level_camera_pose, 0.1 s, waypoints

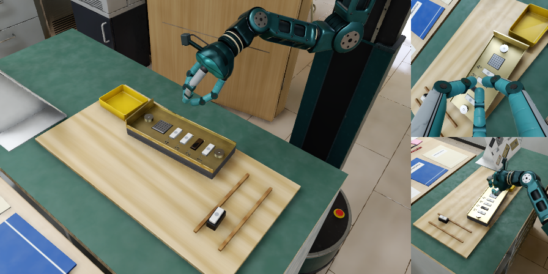R -16 572 719, -53 82 -22, 40 47 78, 12, tips 0 -14 152, 12 7 152, -12 7 152. Base. Camera 1591, 3 70 71, 100 -4 0
R496643430447582478540547578012t500500500i500500500m500500500 B500500500

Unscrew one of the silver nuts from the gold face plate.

R497644428448583479540546579007t500503499i497498498m503498499 B501500499
